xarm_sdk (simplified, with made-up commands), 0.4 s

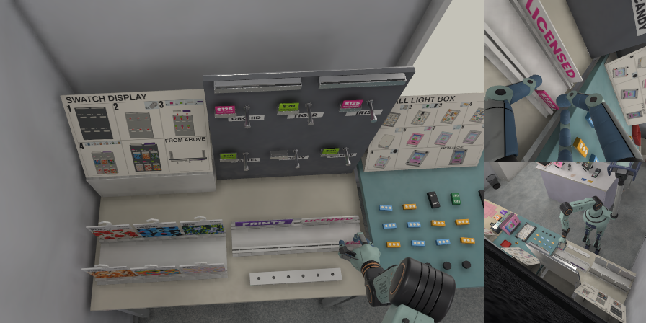R 524 -199 74, 79 1 -62, 31 -87 39, 50, tips 0 -49 147, -6 -3 134, -38 22 147. Base. Camera 207 200 1425, 41 -2 -91, -5 -100 0
arm.set_servo_cartesian([524.1, -199.3, 74.1, 148.1, -43.2, 42.8])
arm.set_gripper_position(300)
arm.move_thumb(0.0, -49.0, 146.8)
arm.move_index(-5.8, -3.4, 133.6)
arm.move_middle(-37.8, 21.8, 146.7)
base.move(0.0, 0.0, 0.0)

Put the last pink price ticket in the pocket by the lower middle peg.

arm.set_servo_cartesian([523.1, -202.2, 69.6, 148.1, -43.2, 42.8])
arm.set_gripper_position(303)
arm.move_thumb(0.0, -49.6, 146.3)
arm.move_index(-5.4, -2.9, 133.8)
arm.move_middle(-37.9, 22.1, 146.7)
